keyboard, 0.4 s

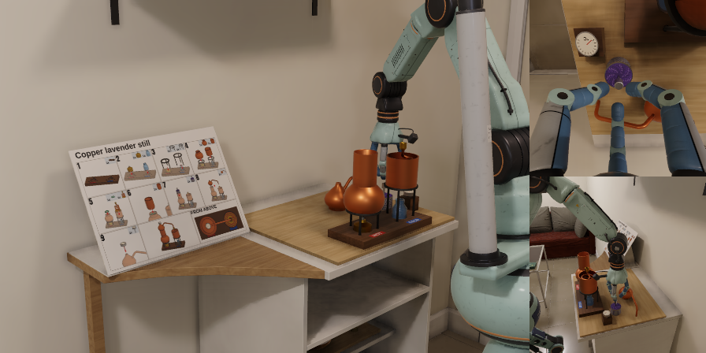R 342 524 1890, 0 100 -1, -98 0 -19, 25, tips 0 -21 146, 17 10 146, -18 10 146. Base. Camera 640, 0 27 96, 100 0 0

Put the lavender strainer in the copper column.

> f24 s2 x7 thumb 0 2 -1 index -4 -2 -2 middle 4 -2 -2
